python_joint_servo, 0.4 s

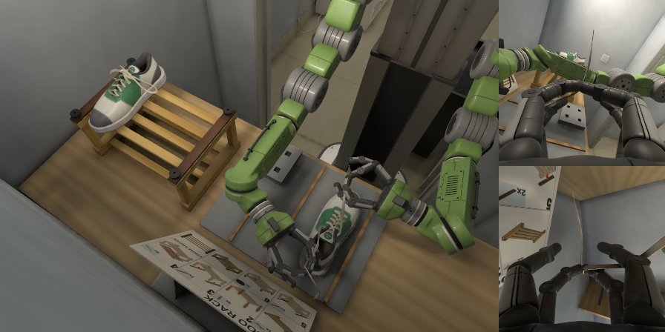R joints 1 11 49 27 106 -82 -150, 676 24 215, 37 92 -13, -92 38 10, 53, tips 19 -38 147, 18 31 147, -18 6 142, -18 -5 142. L joints 8 -25 66 59 136 -122 77, 447 -1 280, -2 -100 5, -91 4 41, 0, tips 17 3 130, 18 -6 131, -18 -31 146, -18 38 147. Torso joints 743. Base. Camera 880 50 1024, -39 -30 -87, -55 84 -4
right.servo_j([0.018, 0.200, 0.861, 0.479, 1.857, -1.428, -2.618])
right.gripper.move(0.053)
right.move_thumb(0.019, -0.038, 0.147)
right.move_index(0.018, 0.031, 0.147)
right.move_middle(-0.018, 0.006, 0.142)
right.move_ring(-0.018, -0.005, 0.142)
left.servo_j([0.140, -0.437, 1.144, 1.036, 2.379, -2.128, 1.338])
left.gripper.move(0.000)
left.move_thumb(0.017, 0.003, 0.130)
left.move_index(0.018, -0.006, 0.131)
left.move_middle(-0.018, -0.031, 0.146)
left.move_ring(-0.018, 0.038, 0.147)
torso.move(0.743)
base.move(0.000, 0.000, 0.000)

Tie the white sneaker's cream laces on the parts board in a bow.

right.servo_j([0.041, 0.264, 0.796, 0.379, 2.078, -1.610, -2.385])
right.move_thumb(0.019, -0.037, 0.146)
right.move_middle(-0.018, -0.004, 0.137)
right.move_ring(-0.018, 0.004, 0.137)
left.servo_j([0.171, -0.430, 1.049, 1.099, 2.409, -2.181, 0.903])
left.move_thumb(0.018, -0.013, 0.116)
left.move_index(0.018, 0.022, 0.108)
left.move_middle(-0.018, -0.031, 0.147)
left.move_ring(-0.018, 0.038, 0.146)
